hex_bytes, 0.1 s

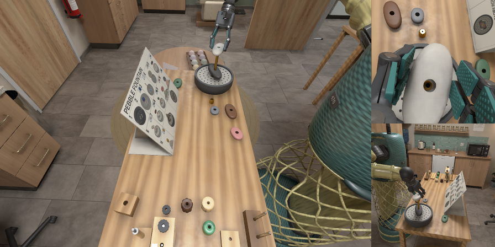R 171 419 847, -20 84 -51, -93 1 38, 57. Base. Camera 1458, 1 78 63, 100 -1 0

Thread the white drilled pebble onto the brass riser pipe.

7A3800898800800800955800800800
